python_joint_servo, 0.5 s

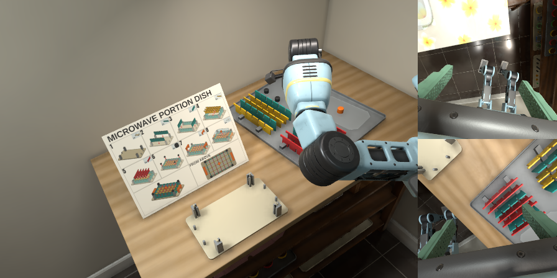R joints 141 -12 72 107 -116 -104 -102, 349 -507 230, 0 0 -100, 0 -100 0, 110. L joints 156 46 -89 116 -56 102 -106, 388 192 247, 0 0 -100, 0 -100 0, 110. Torso joints 350. Base. Camera 622 226 905, 1 -71 -70, -99 11 -13
right.servo_j([2.461, -0.206, 1.263, 1.876, -2.024, -1.807, -1.779])
right.gripper.move(0.110)
left.servo_j([2.726, 0.808, -1.560, 2.031, -0.980, 1.774, -1.855])
left.gripper.move(0.110)
torso.move(0.350)
base.move(0.000, 0.000, 0.000)

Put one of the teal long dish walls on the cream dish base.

right.servo_j([2.463, -0.208, 1.261, 1.880, -2.025, -1.807, -1.782])
left.servo_j([2.727, 0.811, -1.560, 2.033, -0.979, 1.775, -1.854])
base.move(0.029, -0.031, 0.095)
